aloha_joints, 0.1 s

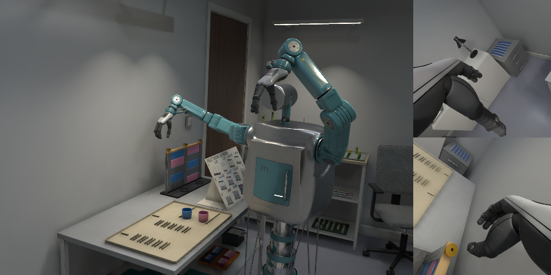R joints 96 117 -64 68 107 -90 -46, 183 -721 356, 1 0 -100, 100 1 1, 42, tips 15 19 124, 21 75 125, 4 75 125. L joints 131 26 -63 70 79 -115 42, 478 184 624, 0 0 -100, -100 0 0, 96, tips 15 12 123, 21 -106 124, 4 -106 125. Torso joints 348. Base. Camera 1499 912 750, -70 -69 -18, -70 71 4
[2.294, 0.447, -1.091, 1.223, 1.384, -2.008, 0.732, 1.00, 0.015, 0.012, 0.123, 0.021, -0.106, 0.124, 0.004, -0.106, 0.125, 1.682, 2.038, -1.110, 1.182, 1.876, -1.572, -0.802, 0.43, 0.015, 0.019, 0.124, 0.021, 0.075, 0.125, 0.004, 0.075, 0.125, 0.348, 0.000, 0.000, 0.000]

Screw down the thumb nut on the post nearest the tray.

[2.294, 0.447, -1.092, 1.223, 1.384, -2.008, 0.732, 1.00, 0.015, 0.012, 0.123, 0.021, -0.106, 0.124, 0.004, -0.106, 0.125, 1.703, 1.983, -1.161, 1.015, 1.953, -1.750, -1.200, 0.43, 0.014, 0.018, 0.124, 0.022, 0.075, 0.125, 0.004, 0.075, 0.125, 0.348, 0.000, 0.000, 0.000]
